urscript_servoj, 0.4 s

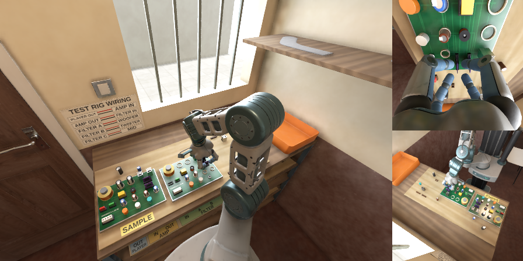R joints 49 -64 0 134 21 45 45, 441 -146 83, 4 -25 -97, 70 -68 20, 31, tips 0 -24 156, 25 0 157, 0 26 156, -25 0 156. Torso joints 573. Base. Camera 15 124 713, 67 -35 -65, -46 -89 0
servoj([0.8469, -1.1113, 0.0014, 2.3427, 0.3634, 0.7923, 0.7875])
rq_move(206)
set_thumb([0.000, -0.024, 0.156])
set_index([0.025, 0.000, 0.157])
set_middle([0.000, 0.026, 0.156])
set_ring([-0.025, 0.000, 0.156])
set_torso([0.573])
set_base([0.000, 0.000, 0.0000])

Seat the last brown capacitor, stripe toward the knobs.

servoj([0.9001, -1.0161, 0.1190, 2.0591, 0.2949, 0.9322, 0.2693])
rq_move(190)
set_thumb([0.000, -0.029, 0.158])
set_index([0.029, 0.000, 0.157])
set_middle([0.000, 0.030, 0.157])
set_ring([-0.030, 0.000, 0.157])
set_base([0.000, 0.000, 0.0001])
